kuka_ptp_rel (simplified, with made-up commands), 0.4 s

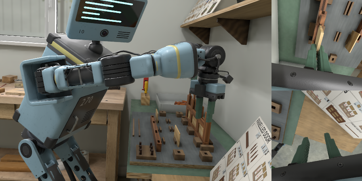R joints 131 18 -90 53 97 -101 -20, 646 -178 271, 0 0 -100, 82 -57 0, 35. L joints 139 65 -95 76 -85 106 -58, 520 513 283, 0 0 -100, -94 -35 -1, 5. Torso joints 392. Base. Camera 700 -1040 504, -33 93 -18, 94 35 6

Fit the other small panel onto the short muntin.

L: PTP_REL {A1 -3.35, A2 1.62, A3 -0.35, A4 2.47, A5 -0.54, A6 -3.73, A7 0.69}
L: GRIP(0.3)
